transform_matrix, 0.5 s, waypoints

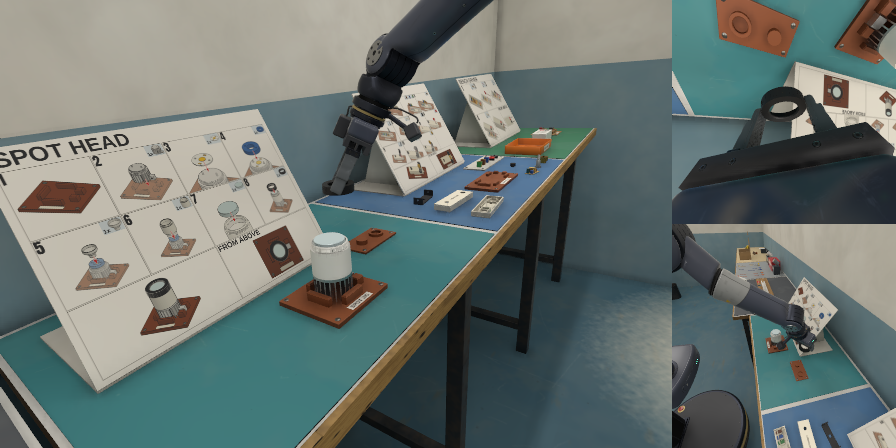R 673 48 128, 36 29 -88, -64 77 -1, 58. Base. Camera 188 565 308, 65 -67 -35, -74 -67 -8
matrix: -0.674 -0.643 0.364 0.673 -0.571 0.766 0.295 0.048 -0.469 -0.009 -0.883 0.128; gripper: 0.058
base: 0.000 0.000 0.000

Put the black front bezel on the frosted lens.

matrix: -0.300 -0.939 0.169 0.582 -0.832 0.344 0.436 0.158 -0.467 -0.010 -0.884 0.131; gripper: 0.049
